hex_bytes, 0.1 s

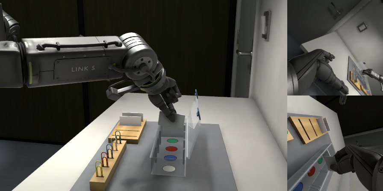R 63 220 648, 49 87 1, 6 -5 100, 0, tips 13 34 104, 20 46 105, 5 45 105, -8 36 48, -18 35 44. L -163 174 1092, 27 8 -96, -87 -41 -28, 81, tips 13 10 103, 18 -89 104, 3 -89 105, -11 -90 102, -24 -88 86. Base. Camera 302, 0 25 97, 100 1 0

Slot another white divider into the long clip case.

7FF7FB80D80E80F7F8FFF800800800800800800800800800800800800800800800800800800800800800000800800800800800800800800800800800800800800800800800800
